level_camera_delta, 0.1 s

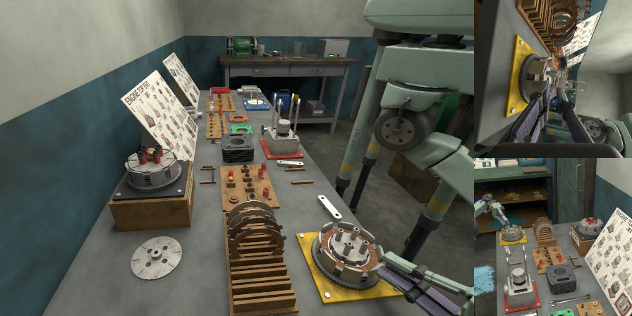R 265 345 230, -46 24 85, -11 -97 22, 12. Base. Camera 431, 0 51 86, 100 -1 0

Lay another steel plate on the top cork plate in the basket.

R503491495500500500500 B500500500
